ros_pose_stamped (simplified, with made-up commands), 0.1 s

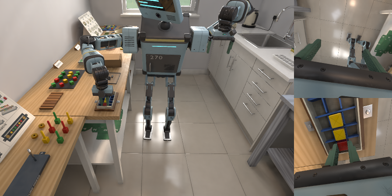R 558 -353 36, 0 -2 -100, -6 100 -2, 24. L 332 320 299, 0 0 -100, 0 -100 0, 110. Base. Camera 1331 -51 675, -80 -5 -60, -6 100 1
right_pose: {position: {x: 0.5576, y: -0.3529, z: 0.0356}, orientation: {x: 0.031, y: -0.999, z: 0.011, w: 0.000}}
right_gripper: {position: 0.0244}
left_pose: {position: {x: 0.3323, y: 0.3197, z: 0.2988}, orientation: {x: -1.000, y: 0.000, z: 0.000, w: 0.000}}
left_gripper: {position: 0.1100}
base: {forward: 0.0000, left: 0.0000, turn_left: 0.000}

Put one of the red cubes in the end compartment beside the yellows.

right_pose: {position: {x: 0.5576, y: -0.3536, z: 0.0345}, orientation: {x: 0.032, y: -0.999, z: 0.001, w: 0.008}}
right_gripper: {position: 0.0219}
left_pose: {position: {x: 0.3320, y: 0.3198, z: 0.2990}, orientation: {x: -1.000, y: 0.000, z: 0.000, w: 0.000}}
base: {forward: 0.0002, left: -0.0001, turn_left: 0.000}
